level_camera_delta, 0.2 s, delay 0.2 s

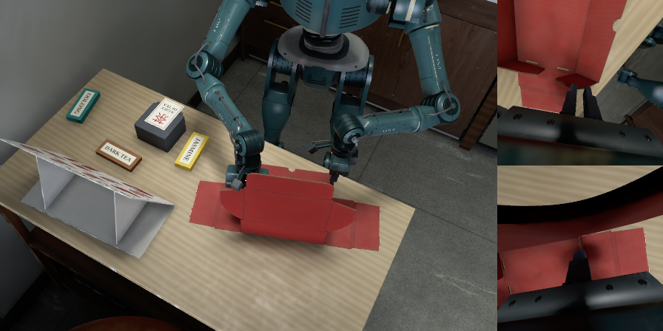R 3 1232 722, -5 94 -34, -99 -1 13, 0. L 259 1209 814, -2 100 -1, 17 1 99, 13. Base. Camera 1314, 1 82 57, 100 -1 0

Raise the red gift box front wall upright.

R498508499501500500500 L494516465501500499501
